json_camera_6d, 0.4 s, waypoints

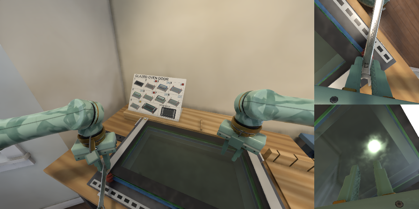R 263 181 383, 0 87 50, 69 36 -63, 24. L -186 216 369, 3 91 42, -96 14 -23, 16. Base. Head 0 30. Camera 536, 0 -87 -50
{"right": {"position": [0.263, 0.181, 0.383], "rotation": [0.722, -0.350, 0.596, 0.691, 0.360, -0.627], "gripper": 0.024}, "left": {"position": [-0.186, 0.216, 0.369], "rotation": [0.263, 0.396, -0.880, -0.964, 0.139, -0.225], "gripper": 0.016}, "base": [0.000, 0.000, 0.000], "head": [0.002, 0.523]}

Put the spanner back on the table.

{"right": {"position": [0.263, 0.181, 0.383], "rotation": [0.723, -0.350, 0.596, 0.691, 0.359, -0.627], "gripper": 0.024}, "left": {"position": [-0.269, 0.153, 0.475], "rotation": [-0.119, 0.433, -0.893, -0.993, -0.054, 0.106], "gripper": 0.000}, "base": [0.000, 0.000, 0.000], "head": [0.001, 0.524]}
